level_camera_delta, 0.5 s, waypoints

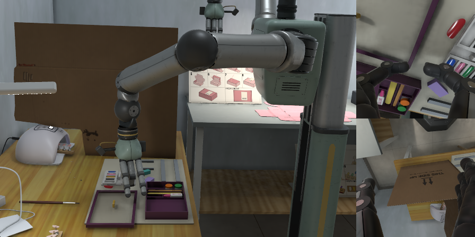R 143 132 1673, 0 100 0, -2 0 -100, 126, tips 0 -75 145, 23 74 147, 0 74 147, -23 74 147. L -134 529 1154, 2 100 -4, -32 5 95, 19, tips 0 20 129, 23 -102 129, 0 -17 130, -23 -102 129. Base. Camera 565, 1 27 96, 100 -3 0

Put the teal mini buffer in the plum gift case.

R500500501 L538499645501459501498t500498500i500501501m500500500r500499500 B500500500
